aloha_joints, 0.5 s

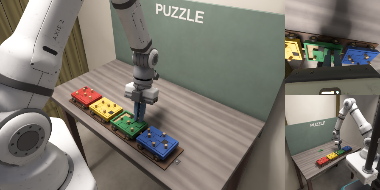R joints -20 36 123 -5 39 -6, 413 114 62, -26 -14 -95, 49 -87 0, 8. Torso joints 434. Base. Camera 115 -399 589, 43 69 -58, 84 -55 -3
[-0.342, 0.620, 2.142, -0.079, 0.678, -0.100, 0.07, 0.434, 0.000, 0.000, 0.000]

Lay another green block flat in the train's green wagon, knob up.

[-0.344, 0.626, 2.141, -0.079, 0.675, -0.100, 0.21, 0.434, 0.000, 0.000, 0.000]
